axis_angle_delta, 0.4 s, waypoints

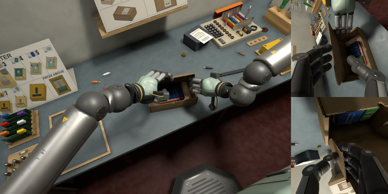R 530 -68 133, 80 18 -57, -1 96 29, 0, tips 0 -9 144, 23 7 146, 0 7 147, -23 7 147. L 504 93 244, 30 -75 -59, -54 38 -75, 31, tips 0 25 145, 23 -24 146, 0 -24 147, -23 -24 146. Base. Camera 179 243 763, 51 -11 -85, -38 -92 -11

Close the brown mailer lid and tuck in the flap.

right position: 0.1 -0.1 -0.2; rotation: -0.45 0.72 0.52 0.3; thumb: 0.0 1.1 -0.4; index: 0.0 -0.5 -0.2; middle: 0.0 -1.3 -0.6; ring: 0.0 -1.3 -0.6
left position: 0.7 -5.6 -0.2; rotation: -0.54 0.77 0.35 19.5; gripper: 2.5; thumb: 0.0 -0.3 0.0; index: 0.0 0.1 0.0; middle: 0.0 0.1 0.0; ring: 0.0 0.2 0.0
base: 0.0 0.0 0.0
